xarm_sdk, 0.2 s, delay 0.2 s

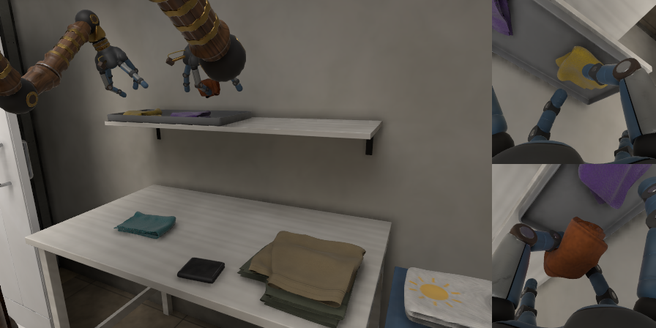R 842 66 513, 44 -1 -90, 90 -1 44, 24, tips 0 -24 176, 116 0 177, 0 20 175, -116 0 177. L 805 453 516, 45 -12 -89, -85 23 -47, 40, tips 0 30 179, 146 0 157, 0 -30 179, -146 0 157. Base. Camera -216 -629 545, 85 45 -25, 46 -89 -3
right.set_servo_cartesian([842.0, 65.9, 513.3, 153.9, 0.1, 89.3])
right.set_gripper_position(105)
right.move_thumb(0.0, -23.6, 176.3)
right.move_index(115.6, 0.2, 176.9)
right.move_middle(0.0, 20.1, 175.3)
right.move_ring(-116.0, -0.2, 176.9)
left.set_servo_cartesian([804.8, 453.2, 515.6, -152.3, 0.0, -105.3])
left.set_gripper_position(175)
left.move_thumb(0.0, 30.2, 179.2)
left.move_index(146.0, 0.0, 157.2)
left.move_middle(-0.2, -29.6, 179.1)
left.move_ring(-146.2, 0.0, 157.4)
base.move(0.0, 0.0, 0.0)

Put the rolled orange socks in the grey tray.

right.set_servo_cartesian([896.8, 65.2, 495.0, 158.0, 0.0, 89.4])
right.set_gripper_position(92)
right.move_thumb(0.0, -22.8, 176.0)
right.move_index(115.5, 0.2, 177.2)
right.move_middle(-0.3, 18.4, 174.6)
right.move_ring(-115.6, -0.2, 177.0)
left.set_servo_cartesian([804.8, 453.4, 515.5, -152.3, 0.0, -105.4])
left.move_thumb(0.0, 30.7, 178.7)
left.move_index(146.0, 0.0, 157.3)
left.move_middle(-0.2, -29.5, 179.2)
left.move_ring(-146.4, 0.0, 157.4)
base.move(0.1, -0.1, 0.0)
